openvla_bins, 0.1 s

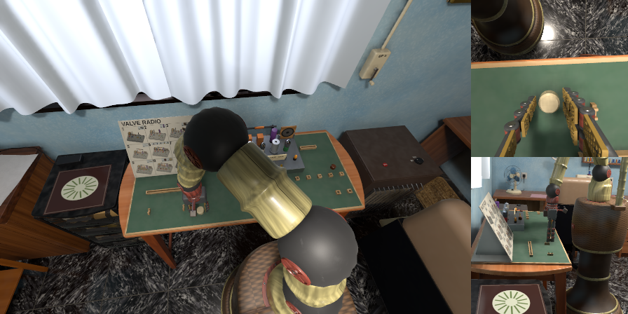R -164 243 957, 0 58 81, -99 9 -7, 47. Base. Camera 959, 0 -58 -82

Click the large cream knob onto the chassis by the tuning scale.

128 128 128 128 128 128 50 128 128 128
